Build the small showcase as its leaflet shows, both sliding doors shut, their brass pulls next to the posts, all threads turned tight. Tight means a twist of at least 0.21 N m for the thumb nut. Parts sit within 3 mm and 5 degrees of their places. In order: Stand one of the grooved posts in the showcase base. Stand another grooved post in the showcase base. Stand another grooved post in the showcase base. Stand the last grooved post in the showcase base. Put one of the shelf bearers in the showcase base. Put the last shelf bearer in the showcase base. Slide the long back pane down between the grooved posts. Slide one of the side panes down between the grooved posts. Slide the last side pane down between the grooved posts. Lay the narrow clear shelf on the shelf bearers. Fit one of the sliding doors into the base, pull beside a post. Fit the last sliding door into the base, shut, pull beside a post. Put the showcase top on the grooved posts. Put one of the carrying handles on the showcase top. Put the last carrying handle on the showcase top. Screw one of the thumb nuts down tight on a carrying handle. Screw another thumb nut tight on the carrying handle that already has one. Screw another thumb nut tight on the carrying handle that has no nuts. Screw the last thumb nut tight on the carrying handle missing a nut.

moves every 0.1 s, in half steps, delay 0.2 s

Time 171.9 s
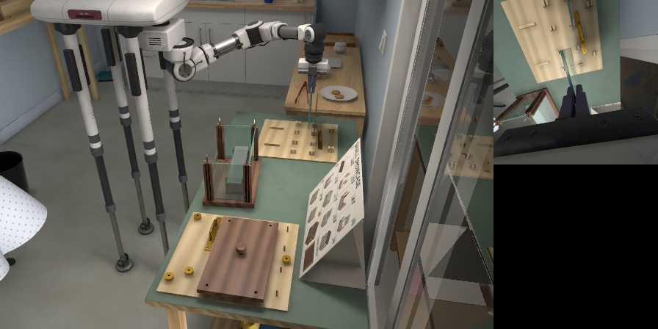C533 R562669636501600499598498482004e510629709

R411476441500498500500
R413476441500498500500
R413474441
R413476441500498502500
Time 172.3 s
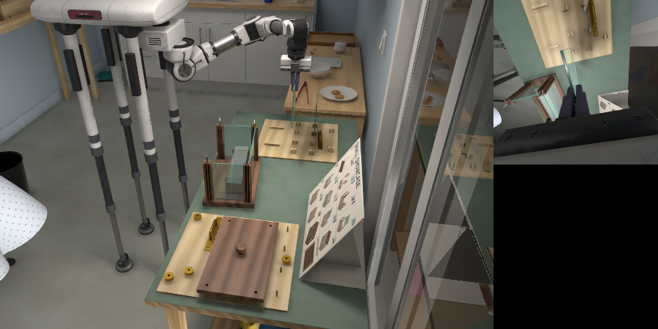C533 R544662624501600499599499483004e509623706

R413476441
R411476441500498500500
R411476441498498500500
R413474441
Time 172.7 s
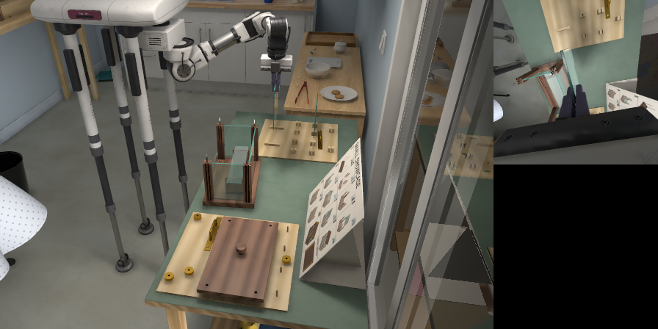C533 R524657611501600500599499484004e509617698

R413474443500498502500e505492437
R413476443e510504429
R415478441500498500500e500492430
R413476441e496492424
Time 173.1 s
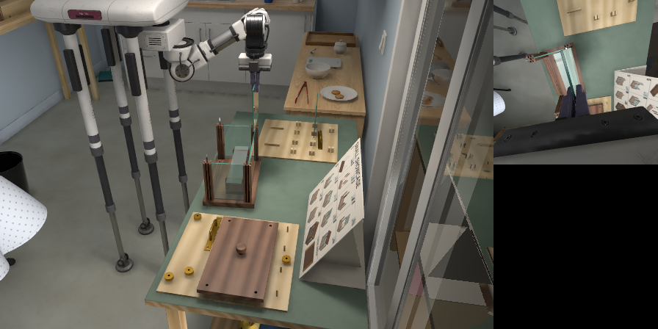C533 R505651598500600499599500486004e509612687

R411474441498498500500e495500418
R413478441e488490421
R417488443500498500500e480486423
R422502448500498500500e488510421
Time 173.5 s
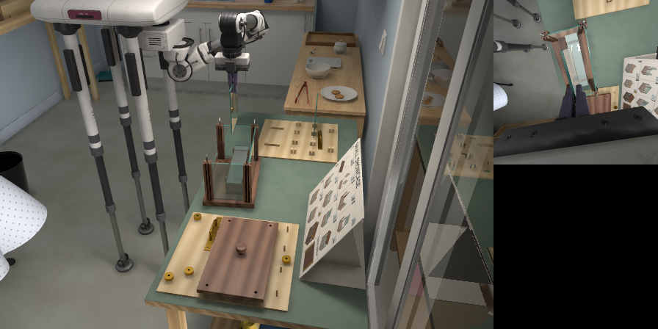C533 R485646585500600499599500487004e508611669

R438526459e497526436
R460546471
R477558484
R487562493500498500500
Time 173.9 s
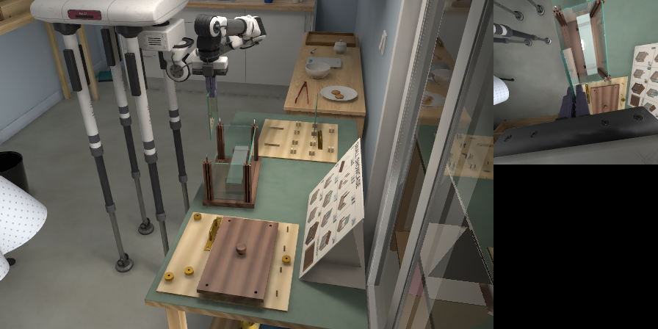C533 R470645575500600499599500488004e505612653

R494552497
R498534500
R500516502
hold
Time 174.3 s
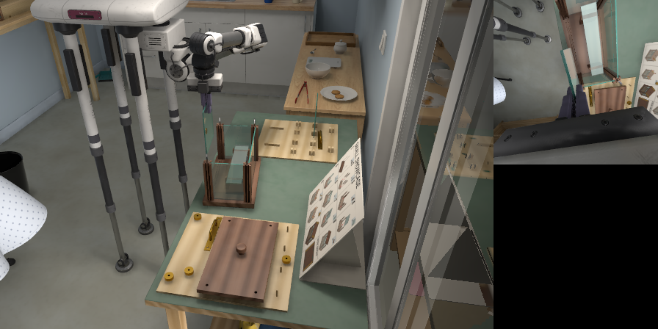C533 R465658571500600500599500489004e507617650

hold
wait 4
R500502500
R500506500498500500500
R498508500
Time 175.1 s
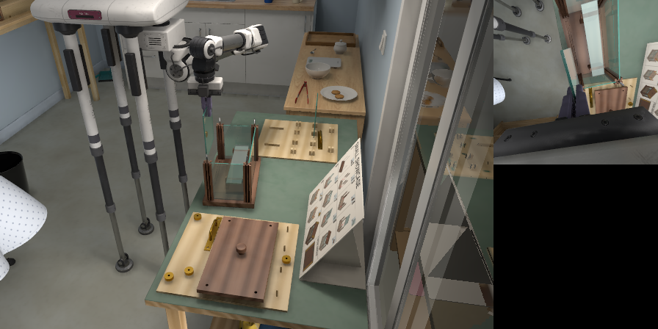C533 R465662572500600499599500489004e507618651

R498508500
R498508500
R500508500
R500508500
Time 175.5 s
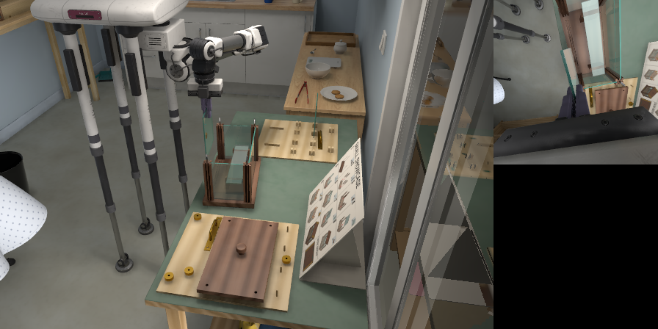C533 R465663572500600499599500489004e508618651

R500508500
hold
R500502500
hold
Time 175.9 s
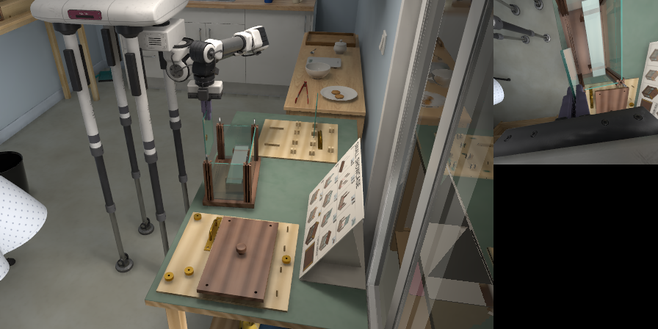C533 R465665572500600499599500489004e508619651

hold
R500516500
R500536500
R500562500
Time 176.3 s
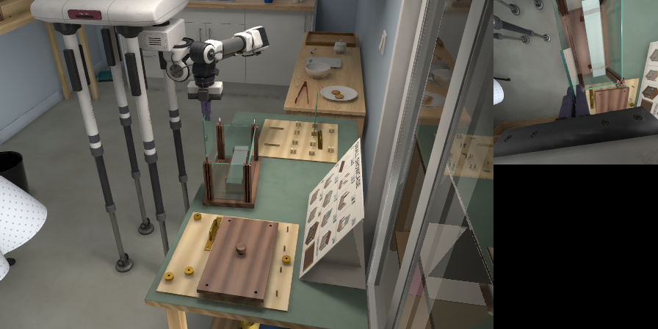C533 R465666571500600499599500489004e508619651

R500582500502500500500
R500592500
R500592500502500502500
R500586500
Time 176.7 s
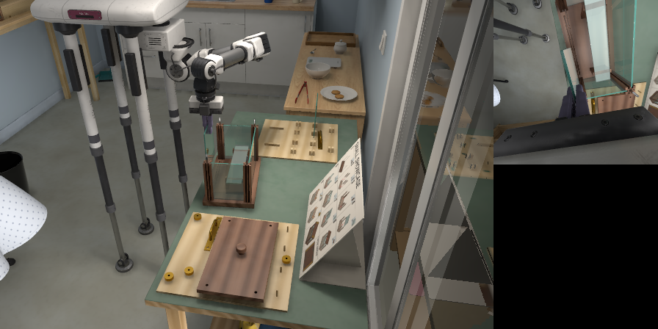C533 R464681572500600500599500489004e510625650

R500578500e507542489
R500556500e505532494
R498536500500500500500e504522496
R500516502e502510500
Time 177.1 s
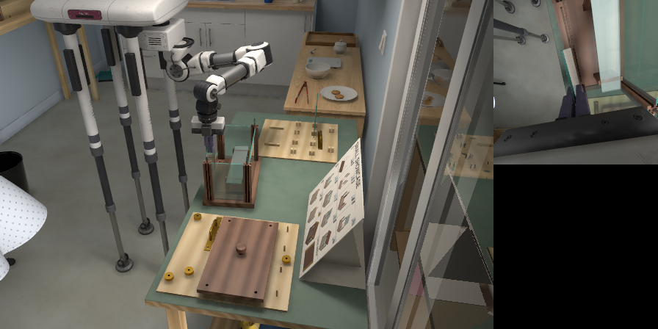C533 R464699572499600501599501489004e512634648

R500504500
hold
hold
hold
hold
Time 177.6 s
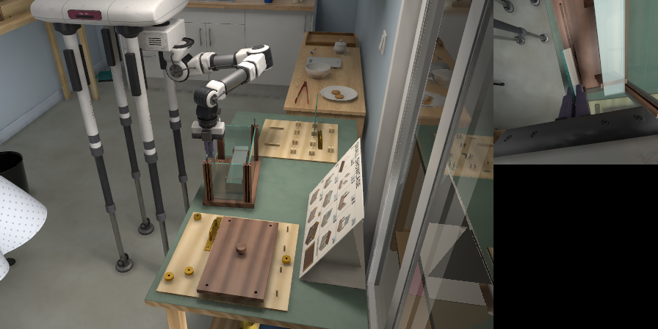C533 R464703572499600501599501489004e513637648

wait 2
R502500498
hold
R500502498
R500504500
R500506500
R500508500
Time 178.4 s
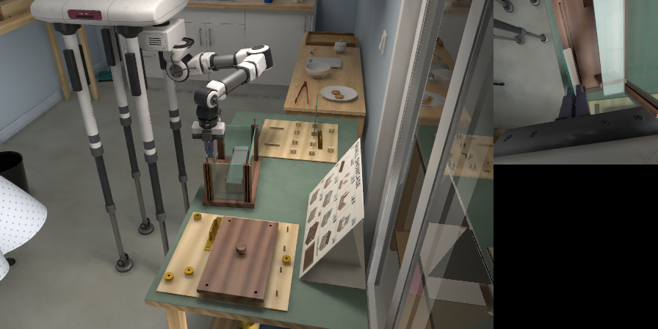C533 R465703571499600501599501489004e513637648

R500508500
R500506500
R500506500
R498506500498500500500
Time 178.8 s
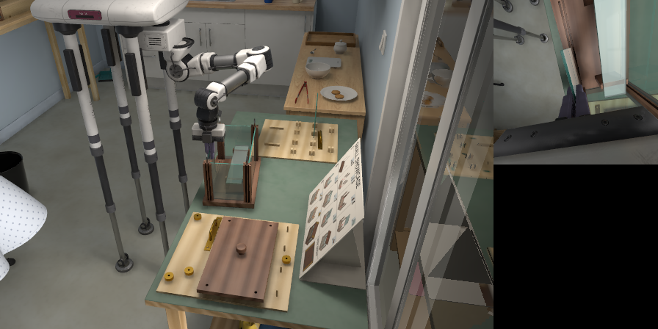C533 R465705571499600501599501489004e513638648

R498504500
hold
R500502500500500500500
hold
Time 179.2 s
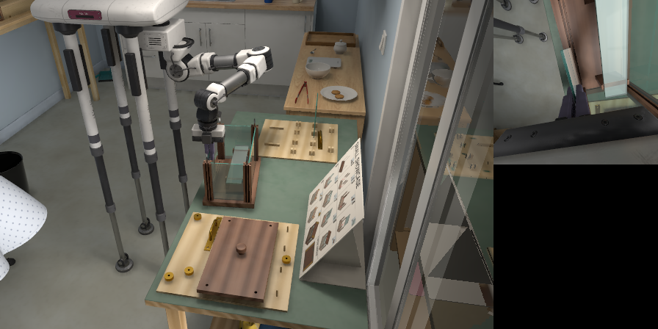C533 R464706571499600499599501489004e513638648

hold
R500502500500500500515
hold
hold
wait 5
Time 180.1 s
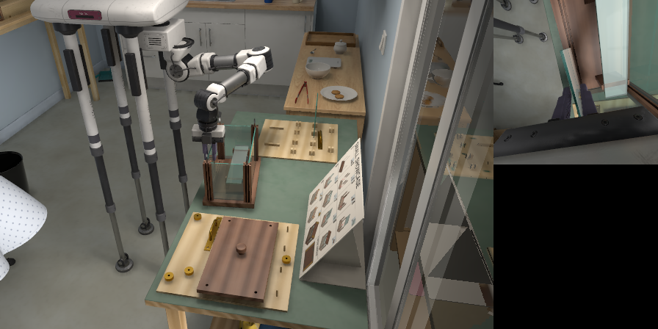C533 R464706571499600499599501489019e513638648

R500482500
R500460500
R502434504
R509416509500500500515
R531420530
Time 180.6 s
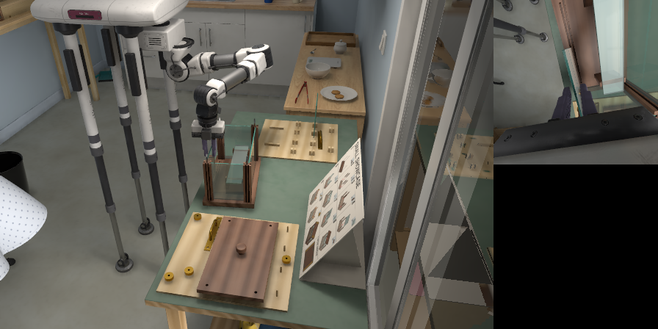C533 R464700572499600499599501489019e513636648

R552438552500502500500
R568466569
R576488576
R578500576500502500500
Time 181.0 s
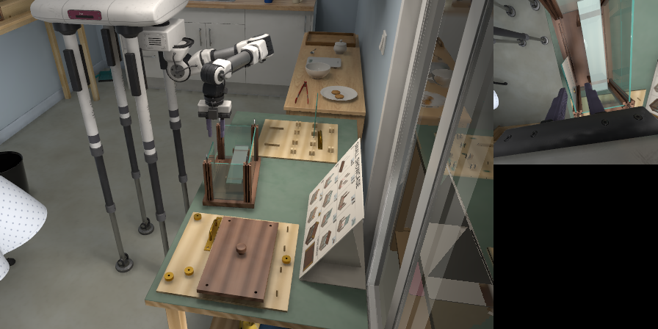C533 R473684579499600499599500488034e514629658

R577502578
R577500578502502500500
R579500578
R579502578
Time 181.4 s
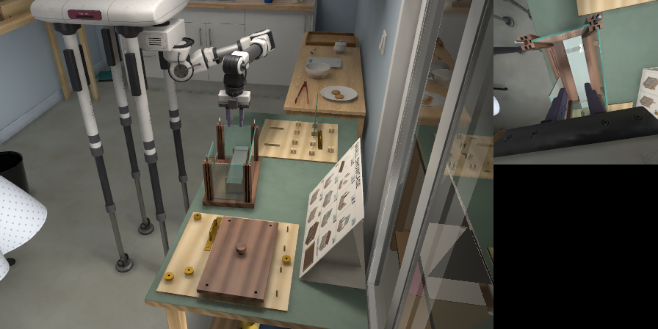C533 R490684597499600498599500487034e516631681

R579502578502502500500
R577500578e483524582
R576500576
R578500576500502498500
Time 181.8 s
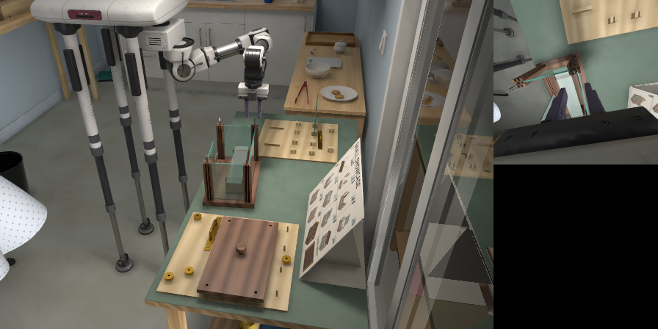C533 R507684614499600499599501486034e514635702

R579500578
R579500578
R577500578500502500500
R577500578e468484547
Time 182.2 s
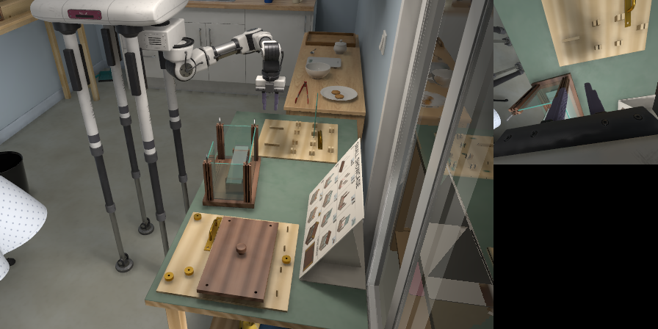C533 R525684631500600499599500485034e509639718

R579500578502502500500e469474539
R578500576
R578500576
R579500578500502498500
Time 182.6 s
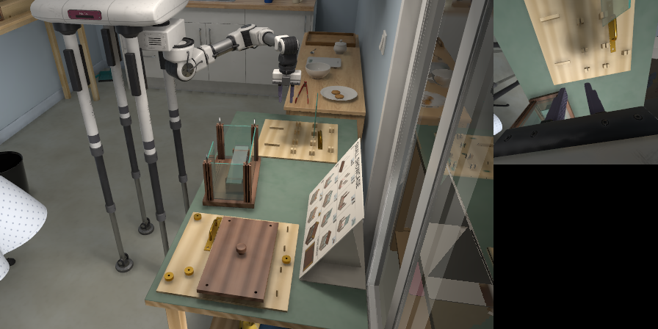C533 R542684648500600499599500483034e502638728

R577500578
R577500578
R579502578502502500500
R578506576
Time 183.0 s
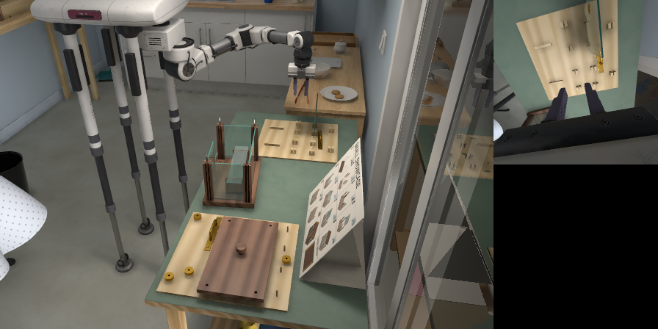C533 R559684665500600499598500482034e499639732

R574512572
R559532557500500498500
R539550539
R522548518
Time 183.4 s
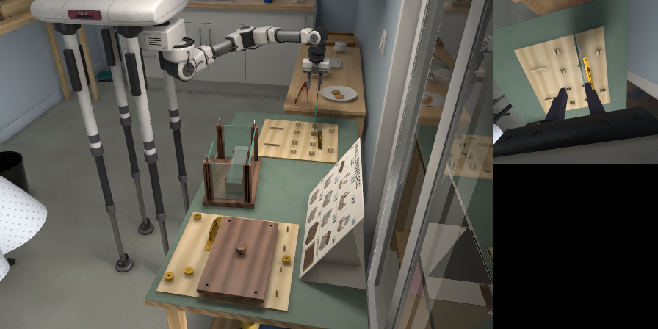C533 R576686682500600500598500481034e500640731

R506536505
R500518500
hold
R500500498500502500500
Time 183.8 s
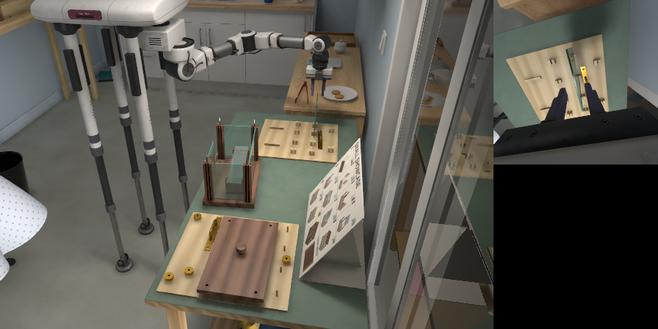C533 R579695686501600500598499481034e501645731

hold
hold
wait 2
R500514500
R500530500
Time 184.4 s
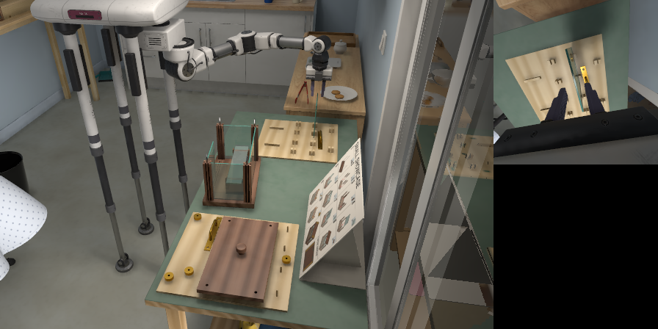C533 R579696685501600500598499480034e501645731

R500544500
R502546500
R502540500
R500530500
